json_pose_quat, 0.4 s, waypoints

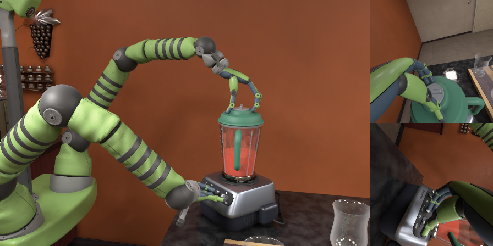R 691 -2 134, 66 65 -37, -69 72 4, 45, tips 15 9 146, 23 69 143, 6 69 143. L 753 137 399, 12 -24 -96, -96 -29 -4, 73, tips 16 4 144, 23 -83 144, 7 -84 142. Camera 819 -1052 619, -21 95 -22, 98 22 0
{"right": {"position": [0.691, -0.002, 0.134], "rotation": [0.513, -0.301, 0.772, 0.224], "gripper": 0.045, "thumb": [0.015, 0.009, 0.146], "index": [0.023, 0.069, 0.143], "middle": [0.006, 0.069, 0.143]}, "left": {"position": [0.753, 0.137, 0.399], "rotation": [0.063, 0.794, -0.593, 0.120], "gripper": 0.073, "thumb": [0.016, 0.004, 0.144], "index": [0.023, -0.083, 0.144], "middle": [0.007, -0.084, 0.142]}}

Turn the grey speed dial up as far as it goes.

{"right": {"position": [0.633, 0.045, 0.134], "rotation": [0.489, -0.230, 0.796, 0.272], "gripper": 0.049, "thumb": [0.015, 0.009, 0.145], "index": [0.023, 0.073, 0.144], "middle": [0.006, 0.072, 0.143]}, "left": {"position": [0.751, 0.137, 0.387], "rotation": [0.067, 0.795, -0.592, 0.112], "gripper": 0.058, "thumb": [0.015, 0.000, 0.145], "index": [0.023, -0.077, 0.143], "middle": [0.006, -0.080, 0.143]}}
